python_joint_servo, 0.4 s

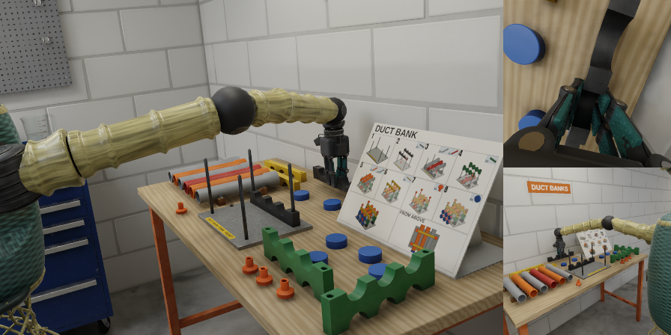R joints 102 35 55 46 117 78 -57, 981 -487 52, 0 0 -100, 88 -47 0, 24. Torso joints 565. Base. Camera -336 -1294 526, 72 64 -25, 64 -76 -10
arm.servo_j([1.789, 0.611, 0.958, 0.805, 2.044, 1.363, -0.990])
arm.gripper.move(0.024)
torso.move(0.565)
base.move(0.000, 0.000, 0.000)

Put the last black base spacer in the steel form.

arm.servo_j([1.966, 0.712, 0.941, 1.058, 2.008, 1.419, -0.875])
arm.gripper.move(0.016)
